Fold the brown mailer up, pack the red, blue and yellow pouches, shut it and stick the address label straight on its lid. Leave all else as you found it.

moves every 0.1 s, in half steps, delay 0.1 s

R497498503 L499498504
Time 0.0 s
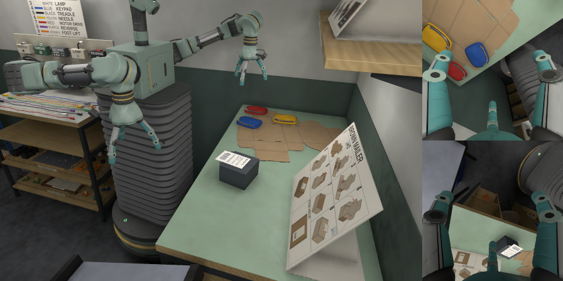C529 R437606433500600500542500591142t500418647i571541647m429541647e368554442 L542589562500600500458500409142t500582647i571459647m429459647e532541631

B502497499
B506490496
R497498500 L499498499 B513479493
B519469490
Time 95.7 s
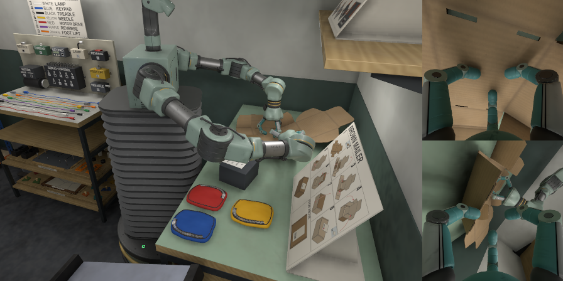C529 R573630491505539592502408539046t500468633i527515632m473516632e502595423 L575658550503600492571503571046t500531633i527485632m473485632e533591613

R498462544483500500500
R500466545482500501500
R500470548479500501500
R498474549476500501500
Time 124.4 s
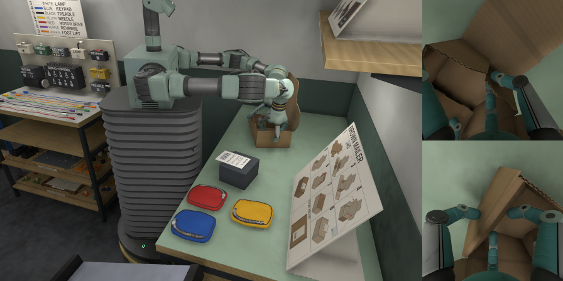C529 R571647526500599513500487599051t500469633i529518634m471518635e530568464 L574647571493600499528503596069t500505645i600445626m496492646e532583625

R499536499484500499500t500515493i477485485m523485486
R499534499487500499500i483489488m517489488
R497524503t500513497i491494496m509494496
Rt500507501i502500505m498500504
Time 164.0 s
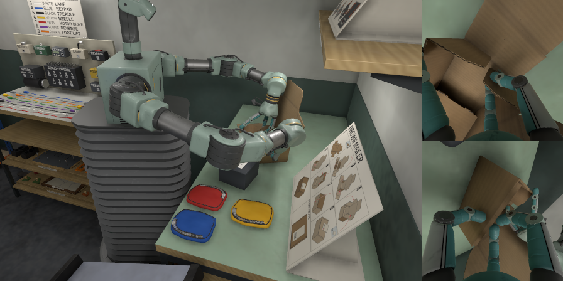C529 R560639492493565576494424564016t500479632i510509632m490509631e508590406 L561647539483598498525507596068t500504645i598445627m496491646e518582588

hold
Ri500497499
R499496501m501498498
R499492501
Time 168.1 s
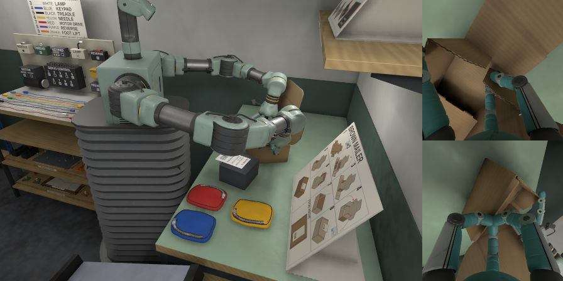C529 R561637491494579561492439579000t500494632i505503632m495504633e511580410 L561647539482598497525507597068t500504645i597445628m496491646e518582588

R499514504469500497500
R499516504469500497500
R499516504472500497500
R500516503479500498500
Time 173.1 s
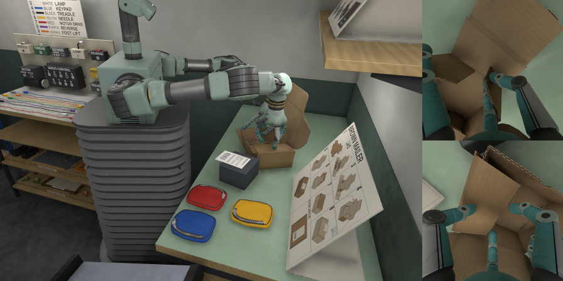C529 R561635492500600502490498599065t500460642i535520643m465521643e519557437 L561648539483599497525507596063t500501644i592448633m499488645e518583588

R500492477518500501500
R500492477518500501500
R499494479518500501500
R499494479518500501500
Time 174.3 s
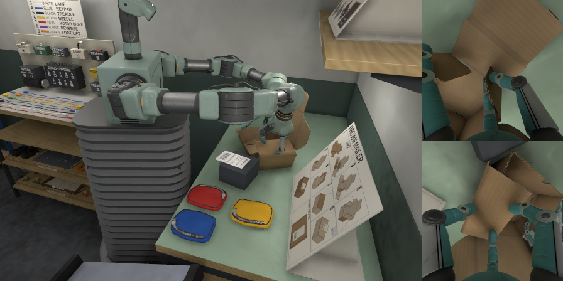C529 R562632483497595530490470595065t500459643i535520643m465521643e514564416 L561648539483599497525507596063t500501644i592448633m499488645e518583588

Rt500501500
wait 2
Li505496495
Li506495494
Li505496494
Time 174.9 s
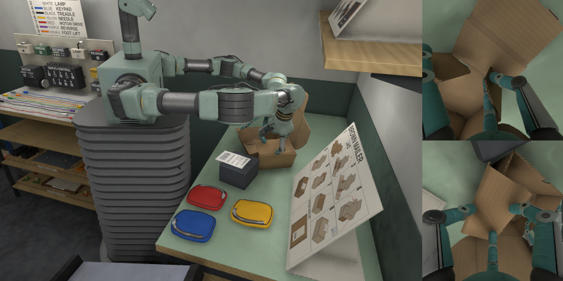C529 R562632482497595531490469595065t500459643i535520643m465521643e513564416 L561648539483599497525507596064t500501644i593447632m499488645e518583588

hold
Li502499498
Li504498495
hold
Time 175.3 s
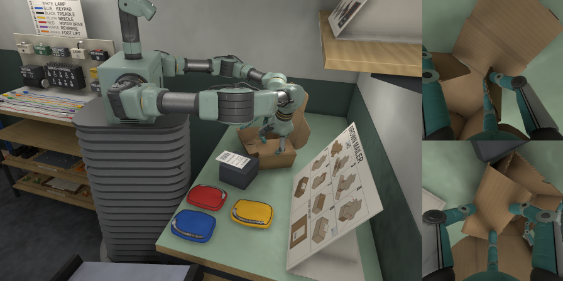C529 R562632482497595531490469595065t500459643i535520643m465521643e513564416 L561648539483599497525507596067t500501644i595445629m499488645e518583588

hold
hold
R494470503499496499500t500505496i493496490m507496490 L497502503501500504500
R489446506497490497500t500513490i490494490m510494490 L500502503500500506500
R473444513490470487500i491495492m510494492 L500500503500500508500
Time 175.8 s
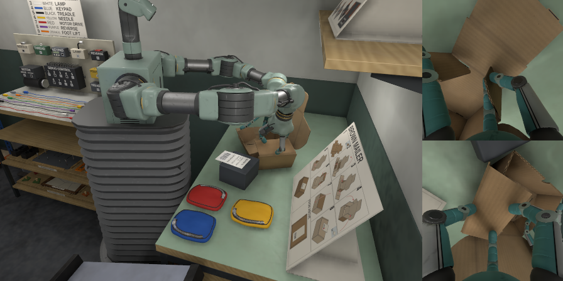C529 R562631482497595530490469595061t500461642i533519641m467519641e513563416 L561648539483599497525507596067t500501644i596444628m499488645e518583588

R455466517483448480500i497499497m503498497 L500500503500500508500
R443488520479432473500i497498499m503498499 L500500503500500508500
R439500521477426472500t500502500 L500500503500500508500
R438504522477426472500t500497503i492495496m508495497 L500500503499500510500
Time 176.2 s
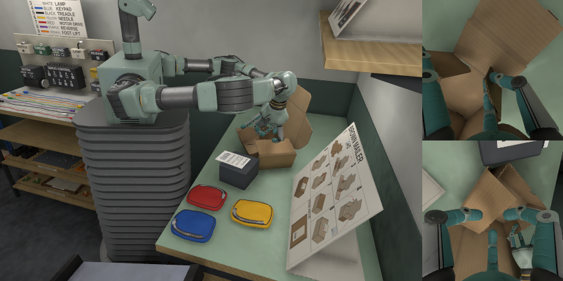C529 R555624485501598521458481589040t500472633i524514633m476514632e512554417 L562647539479598496525509596067t500501644i596444629m499488645e519582585

R436506524476426470500t500494502i499499500m501499500 L500500503499500510500
R436506524476426470500t500502499e498462524 L500500503500500508500
R436508524476424470500e500462528 L500500503500500508500
R436508521477424472500e498462530 L500500503500500508500
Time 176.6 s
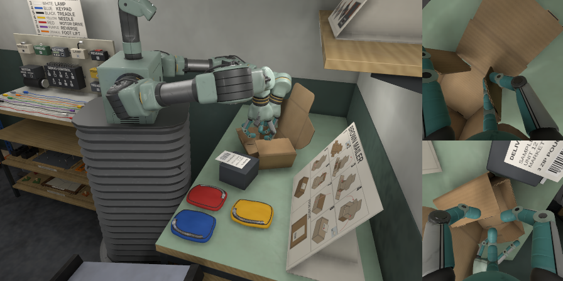C529 R546626488510599511426500567037t500469635i521512632m479512632e512550419 L562647539475597495524511596067t500501644i596444629m499488645e520582583

R435508522477424472500t500501499e501468533 L500500503500500508500
R436508521477426472500e501468535 L500500503500500508500
R436510521476426470500 L500500503500502508500
R446522520477432472500 L500500503499500510500
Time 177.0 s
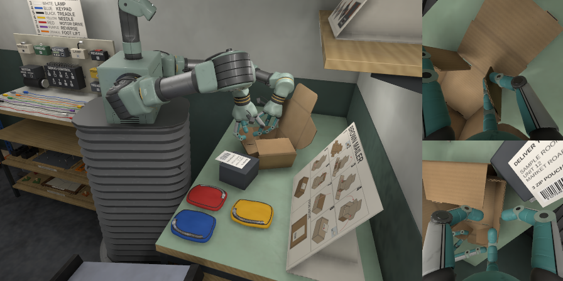C529 R536627491524597505406522527036t500474633i523512633m478513632e511543424 L563646539470595495524513596067t500501644i596444629m499488645e520581580

R459536518482440473500 L500500503499500510500
R483552514489460480500 L500500503500500508500
R501558507494480486500 L500500500500500508500
R508544503
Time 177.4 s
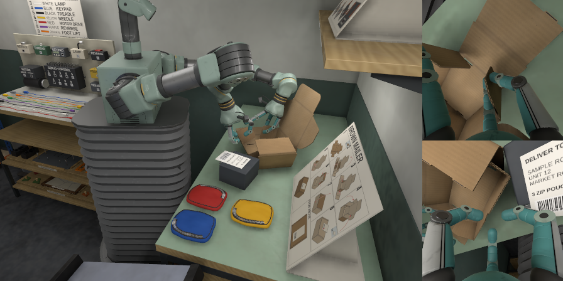C529 R529634495539592506409539487036t500474633i523513633m478513632e514543433 L563646540465594494523515596067t500502644i596444629m499488645e521581575

R504522501
L494502500501502501500
R499500501
hold
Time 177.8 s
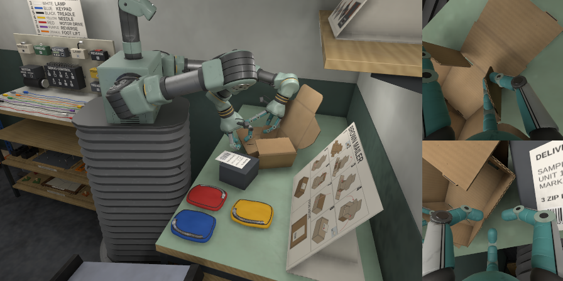C529 R530639495540591506410541486036t500474633i523513633m478513632e516546434 L564645540464593494523516596067t500502644i596444629m499488645e521581573

R500500500
R504508501
R510518504
R516526507500500503500
R517530509i500501500e510524510
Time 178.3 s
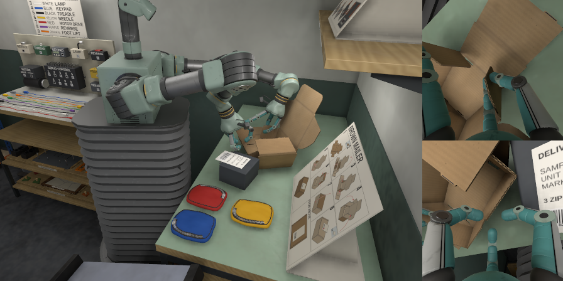C529 R531640495540591506410541486036t500474633i522512633m478513632e516547434 L564645540464593494523515596067t500502644i596444629m499488645e521581573

R517532506
R516534504
R510528501501498501500i501503501
hold
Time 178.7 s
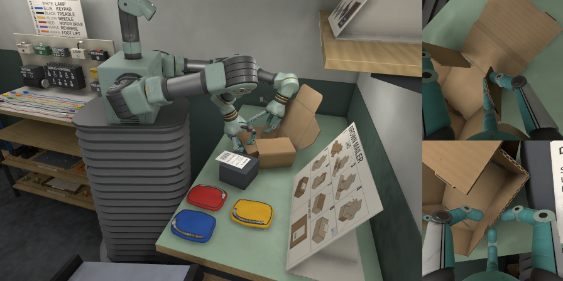C529 R534644497539592505409539486035t500474633i522511632m478513632e517550437 L564645540464593494523515596067t500502644i596444629m499488646e521581573

Ri501504502
Ri501504502
Ri500505502
Rt500504500i496501501m503498500
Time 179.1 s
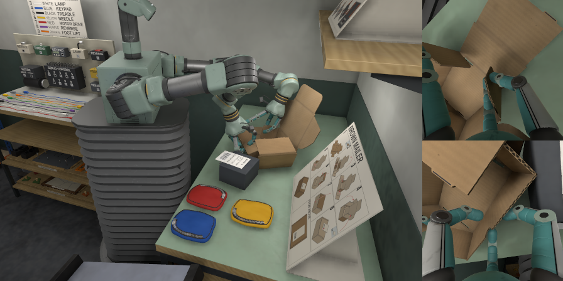C529 R535645498538593503409538484036t500474632i523511632m478513632e518550438 L564645540464593494523515596067t500502644i596444629m499488646e521581573

Rt500505500i495499500m504498500
Rt500505500m504498500
Rt500503500i495498499m504498500
Rt500503500i495499500m504498500
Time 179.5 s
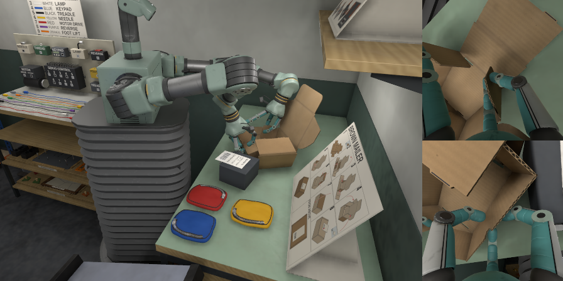C529 R535645498537593503409538484028t500478632i520510633m481511632e518551438 L564645540464593494523515596067t500502644i596444629m499488646e521581573

Rt500503500i495499500m504498500
Rt500503500i495499500m504498500
Rt500504500i494499500m504498500
Rt500504500m504498500
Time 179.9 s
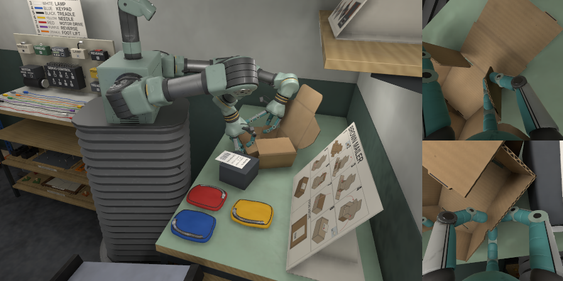C529 R535646497538593504409538485020t500482633i517507633m485509632e518551438 L564645540464593494523515596067t500502644i596444629m499488646e521581573

Rt500504500i494499499m504498500
Rt500504500i494498499m504497500
Rt500504500i494498499m504497500
Rt500504500i494498499m504497500
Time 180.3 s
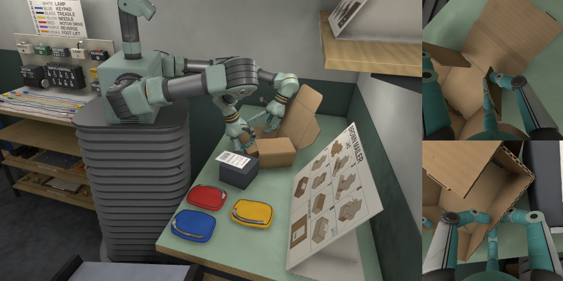C529 R535646497538592504409538485011t500487633i514506634m490506633e518551437 L564645540464593494523515596067t500502644i596444629m499488646e521581573

Rt500502500i493498499m499500500
Rt500499500
Ri493497498
Rt500504497i495497495m506496496
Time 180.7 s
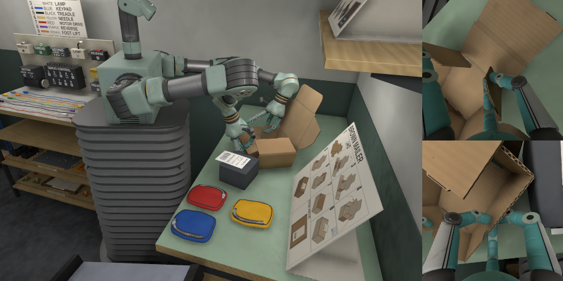C529 R535647497538592505409538485005t500488633i508505634m490506633e518552437 L564645540464593494523515596067t500502644i596444629m499488645e521581573

Rt500512492i486492487m516491488
Rt500518486i480488478m522487479
Rt500514490i484489484m516490485
Ri484489484
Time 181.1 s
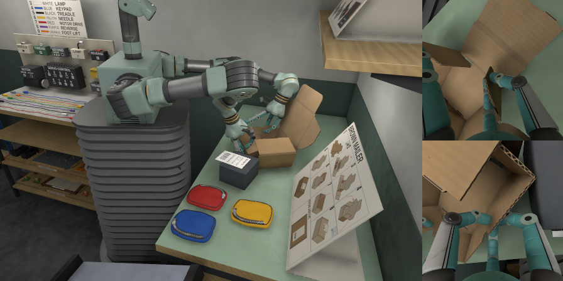C529 R535647497538592506409539485001t500490632i505505632m494505631e518552436 L564645540464593494523515596067t500502644i596444629m499488645e521581573

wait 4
R499496499
R500496497
hold
hold
R499498499
hold
R499498501t500516488i482488481m518488482
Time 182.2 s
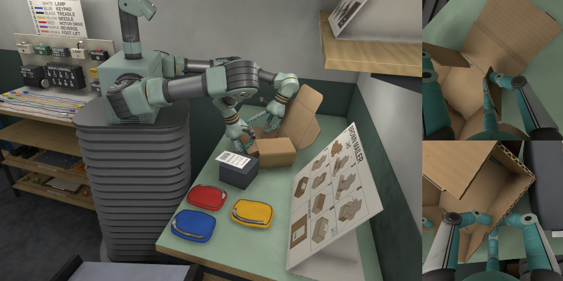C529 R535647497539592506409539485001t500490632i505505632m494505631e518552436 L564645540464593494523515596067t500502644i596444629m499488645e521581573

R497498511500502500500t500514490i484489484m516489485
R497498525500504500500
R496496538500506500500t500514489i483488482m517489483
R497496542500506503500t500516487i481487479m519487480
R496496544500506503500t500518486i479486477m521486478
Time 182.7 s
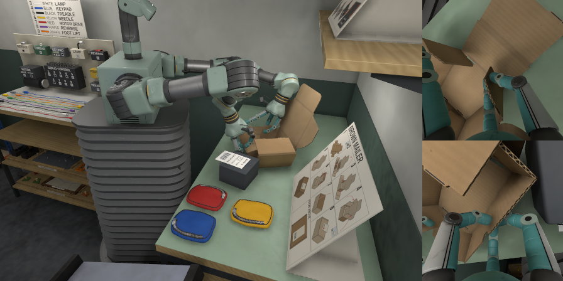C529 R534647501538592505409539488000t500490632i505505632m494505631e519553441 L564645540464593494523515596067t500502644i596444629m499488646e521581573

R498496541t500519484i479485475m522486476
R506496534499504507500
R514496526499502513500e503502520
R523494517499502518500
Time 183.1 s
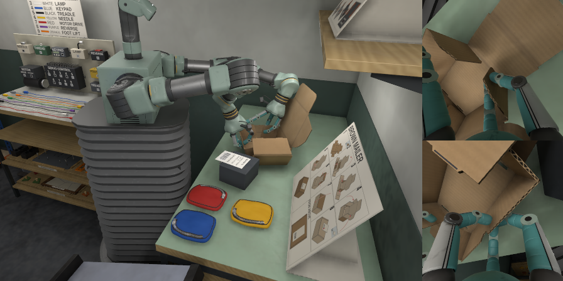C529 R534647507535594503407535490001t500491632i505506632m494505631e520554447 L564645540464593494523515596067t500502644i596444629m498489646e521581573

R528494511498500521500
R531494509500498523500
R531496506500498523500
R524496504
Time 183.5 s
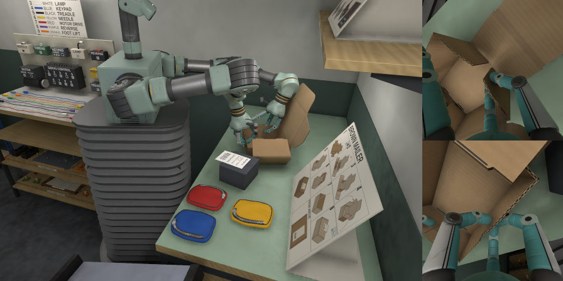C529 R538646508524597502403524491001t500491632i505506632m494506631e520554447 L564646540464593494523515596067t500503645i596444629m497489646e521581573

R516498504500500506500
R508498503500500500500
R506498503
hold
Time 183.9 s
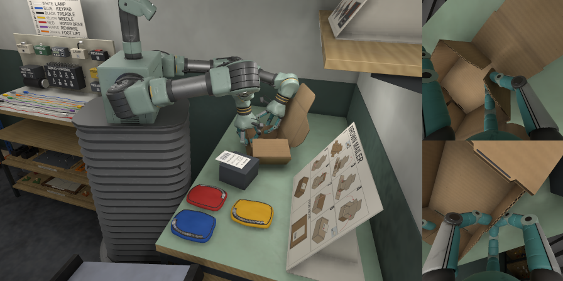C529 R540646509516599501402516491001t500490632i505506632m494506631e520555446 L564646540464593494523515596067t500503645i596444629m496490647e521581573

hold
L490506499501502496500
L489510500501502490500
L489512500503502486500
L489510500504500484500
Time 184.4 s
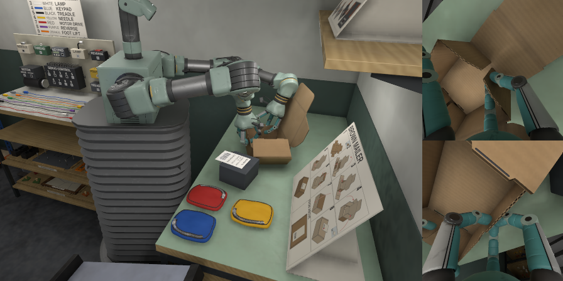C529 R540646509517599501402517491000t500491632i505506632m494506631e520555447 L564646540468595495524513596067t500503645i596444629m496490647e521581578

L490510499503500483500
L490508499503500483500
L492508500503500486500
L492512497503500489500i503498497
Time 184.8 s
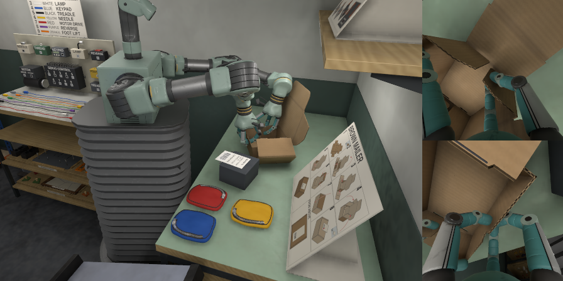C529 R540646509517599501402517491000t500491632i505506632m494506632e520555447 L564647540477597496524510596068t500503645i598444627m496490647e520582583

L492516497503502492500
L494518497i499500501
L494518497i496502505
hold
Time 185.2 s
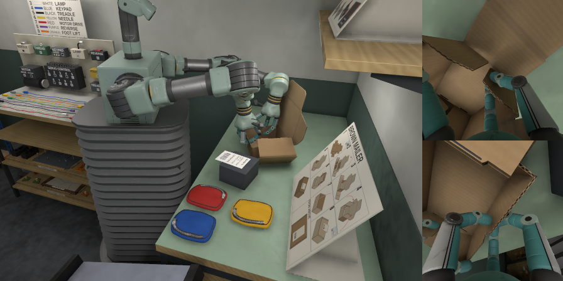C529 R540646509517599501402517491000t500491632i505506632m494506632e520555447 L563648540483598496525508597072t500503645i603440621m496490646e519582586

Li496503505
hold
hold
R504498501 L496512499
R506502503 L496506499
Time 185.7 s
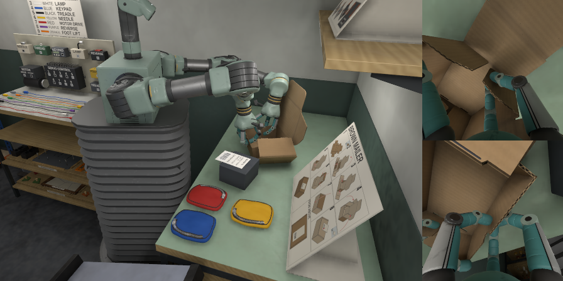C529 R540646509517599501402517491000t500491632i505506632m494506632e520555447 L563648540482598496525508596071t500503645i602441621m496490646e519582586

R508504503 L496504499
R511504503 L496504499
R517504503
R520504503t500518485
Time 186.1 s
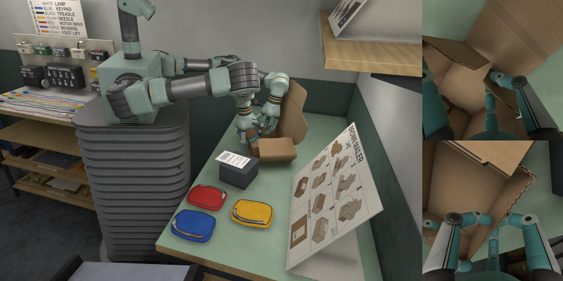C529 R541647509517598501402517491000t500491632i505506632m494506631e520556447 L563647540482598496525508597071t500503645i601442623m495491647e519582586

R518502504 L494508497
R514502503 L494510497
L496514499
R507504501 L496518499
